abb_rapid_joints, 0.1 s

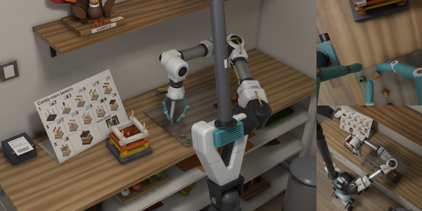R joints 123 26 -85 118 -71 93 -41, 386 13 143, 7 1 -100, 70 -71 4, 30, tips 0 -21 199, 18 11 200, -18 11 199. Torso joints 189. Base. Camera -1100 1053 1482, 69 -45 -57, -54 -84 0
MoveAbsJ [123.4,25.7,-85.1,117.7,-70.9,93.1,-41.1], vmax, fine, tool0;
g_MoveTo 29.6;
Set_thumb [0.0,-21.0,199.2];
Set_index [18.4,10.7,199.5];
Set_middle [-18.2,11.1,199.3];
Set_torso [189.0];
Set_base [0.0,0.0,0.0];

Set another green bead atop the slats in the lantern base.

MoveAbsJ [119.1,33.5,-87.3,127.4,-73.5,91.1,-43.6], vmax, fine, tool0;
Set_thumb [0.0,-20.7,199.1];
Set_index [19.0,10.9,199.5];
Set_middle [-18.0,11.1,199.3];
Set_torso [186.6];
Set_base [0.0,-0.1,0.0];
